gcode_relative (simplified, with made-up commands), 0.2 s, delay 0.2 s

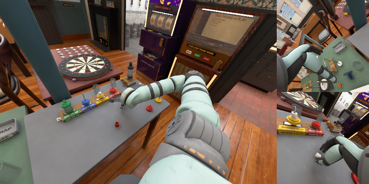R 407 -365 30, 21 14 -97, 56 -83 0, 28, tips 13 19 104, 18 59 105, 4 60 105. L 516 205 284, 0 0 -100, -100 0 0, 81, tips 13 10 103, 18 -89 104, 3 -90 105. Base. Head -52 37. Camera 118 -69 515, 40 -63 -67, -78 -61 11

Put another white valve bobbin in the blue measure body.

T1 G91 G1 X0.4 Y0.4 Z-1.5 A0.0 B0.0 C0.0 S27.8
